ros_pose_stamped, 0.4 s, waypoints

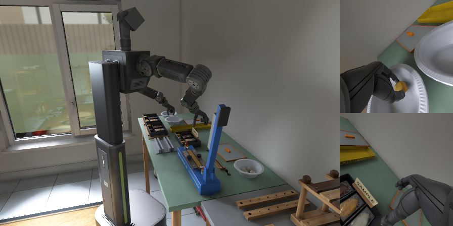R 346 -360 143, 0 0 -100, 94 -34 0, 75, tips 13 -4 105, 20 83 106, 6 83 105, -9 34 55, -18 33 50. L 577 134 27, 0 0 -100, -88 47 0, 11, tips 13 -22 104, 13 -54 106, 5 -36 59, -8 -33 53, -18 -33 47. Base. Camera -680 -1140 652, 66 68 -32, 71 -70 -2
right_pose: {position: {x: 0.3455, y: -0.3600, z: 0.1433}, orientation: {x: -0.819, y: -0.574, z: 0.000, w: 0.001}}
right_gripper: {position: 0.0745}
right_thumb: {thumb_x: 0.0130, thumb_y: -0.0040, thumb_z: 0.1047}
right_index: {index_x: 0.0205, index_y: 0.0832, index_z: 0.1056}
right_middle: {middle_x: 0.0056, middle_y: 0.0831, middle_z: 0.1052}
right_ring: {ring_x: -0.0087, ring_y: 0.0339, ring_z: 0.0552}
right_little: {little_x: -0.0183, little_y: 0.0329, little_z: 0.0498}
left_pose: {position: {x: 0.5767, y: 0.1340, z: 0.0269}, orientation: {x: -0.516, y: 0.857, z: -0.001, w: 0.000}}
left_gripper: {position: 0.0107}
left_thumb: {thumb_x: 0.0128, thumb_y: -0.0219, thumb_z: 0.1044}
left_index: {index_x: 0.0134, index_y: -0.0539, index_z: 0.1057}
left_middle: {middle_x: 0.0052, middle_y: -0.0365, middle_z: 0.0590}
left_ring: {ring_x: -0.0079, ring_y: -0.0335, ring_z: 0.0525}
left_little: {little_x: -0.0181, little_y: -0.0331, little_z: 0.0473}
base: {forward: 0.0000, left: 0.0000, turn_left: 0.000}

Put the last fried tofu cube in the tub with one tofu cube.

right_pose: {position: {x: 0.3456, y: -0.3600, z: 0.1432}, orientation: {x: -0.819, y: -0.574, z: 0.000, w: 0.001}}
right_gripper: {position: 0.0744}
right_thumb: {thumb_x: 0.0131, thumb_y: -0.0039, thumb_z: 0.1048}
right_index: {index_x: 0.0204, index_y: 0.0831, index_z: 0.1056}
right_middle: {middle_x: 0.0055, middle_y: 0.0832, middle_z: 0.1052}
right_ring: {ring_x: -0.0088, ring_y: 0.0340, ring_z: 0.0544}
right_little: {little_x: -0.0181, little_y: 0.0330, little_z: 0.0498}
left_pose: {position: {x: 0.5655, y: 0.1284, z: 0.0751}, orientation: {x: -0.493, y: 0.870, z: 0.000, w: 0.000}}
left_gripper: {position: 0.0000}
left_thumb: {thumb_x: 0.0130, thumb_y: -0.0257, thumb_z: 0.1038}
left_index: {index_x: 0.0138, index_y: -0.0497, index_z: 0.1048}
left_middle: {middle_x: 0.0051, middle_y: -0.0364, middle_z: 0.0589}
left_ring: {ring_x: -0.0089, ring_y: -0.0345, ring_z: 0.0515}
left_little: {little_x: -0.0178, little_y: -0.0330, little_z: 0.0479}
base: {forward: 0.0001, left: 0.0001, turn_left: 0.000}
